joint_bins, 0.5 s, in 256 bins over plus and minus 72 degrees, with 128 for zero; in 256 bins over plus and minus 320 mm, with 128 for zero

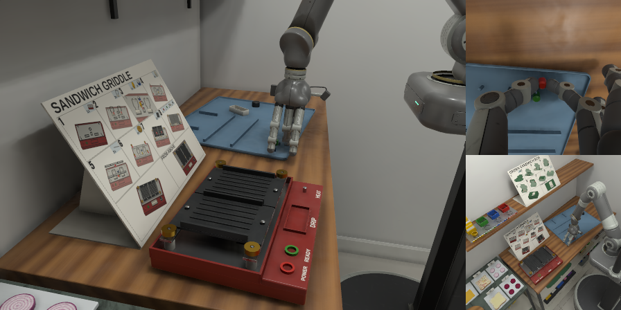R joints 6 30 -1 130 3 24 -107, 461 -32 900, 1 5 -100, 8 100 5, 10, tips 0 -19 175, 30 98 175, 0 14 178, -30 100 174. Torso joints 830. Base. Camera 403 980 1301, 20 -89 -42, -97 -23 3

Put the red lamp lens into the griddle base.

127 123 127 128 126 133 128 0 128 128 128 128 127 128 128 128 128 128 128 128 128 128 128 128
